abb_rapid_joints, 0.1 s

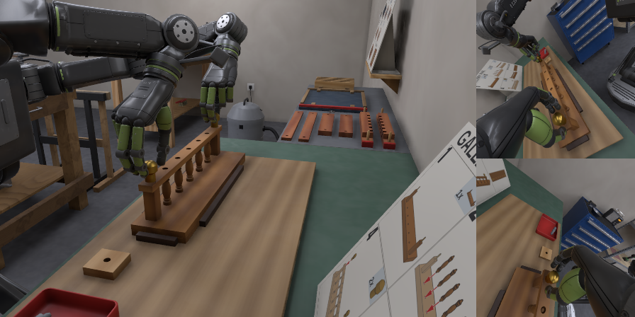R joints 123 5 -127 58 -65 116 -33, 529 -160 1004, 0 0 -100, -36 -93 0, 36, tips 15 22 124, 24 73 126, 6 73 125, -10 41 63, -22 40 56. L joints 99 29 -75 49 119 -98 -68, 566 178 1003, 0 0 -100, 11 99 0, 35, tips 16 -22 124, 24 -72 126, 6 -72 125, -10 -40 61, -21 -40 56. Torso joints 298. Base. Camera 763 -737 1243, -14 92 -36, 99 15 0
T_ROB_R: MoveAbsJ [122.7,5.1,-126.5,58.0,-64.8,115.7,-33.0], vmax, fine, tool0;
T_ROB_R: g_MoveTo 35.9;
T_ROB_R: Set_thumb [15.0,21.7,124.5];
T_ROB_R: Set_index [23.9,72.7,125.5];
T_ROB_R: Set_middle [6.3,72.5,125.2];
T_ROB_R: Set_ring [-10.3,40.6,63.1];
T_ROB_R: Set_little [-22.0,39.6,55.9];
T_ROB_L: MoveAbsJ [98.6,29.0,-74.8,49.4,119.1,-97.6,-67.6], vmax, fine, tool0;
T_ROB_L: g_MoveTo 35.4;
T_ROB_L: Set_thumb [16.2,-21.7,124.1];
T_ROB_L: Set_index [24.1,-71.8,125.5];
T_ROB_L: Set_middle [6.2,-72.5,125.3];
T_ROB_L: Set_ring [-10.0,-40.0,61.5];
T_ROB_L: Set_little [-21.4,-39.8,55.6];
Set_torso [298.2];
Set_base [0.0,0.0,0.0];

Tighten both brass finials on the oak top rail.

T_ROB_R: MoveAbsJ [126.6,3.2,-131.6,56.4,-60.2,114.7,-36.6], vmax, fine, tool0;
T_ROB_R: g_MoveTo 69.8;
T_ROB_R: Set_thumb [15.1,3.9,124.4];
T_ROB_R: Set_index [23.8,89.0,125.5];
T_ROB_R: Set_middle [6.3,89.5,125.1];
T_ROB_R: Set_ring [-10.4,40.1,65.4];
T_ROB_R: Set_little [-21.0,38.6,58.9];
T_ROB_L: MoveAbsJ [102.2,28.4,-77.4,47.7,121.4,-98.4,-67.1], vmax, fine, tool0;
T_ROB_L: g_MoveTo 69.3;
T_ROB_L: Set_thumb [15.7,-4.3,123.9];
T_ROB_L: Set_index [24.1,-89.5,125.2];
T_ROB_L: Set_middle [6.1,-89.1,125.3];
T_ROB_L: Set_ring [-10.0,-40.0,65.5];
T_ROB_L: Set_little [-21.4,-38.8,59.6];
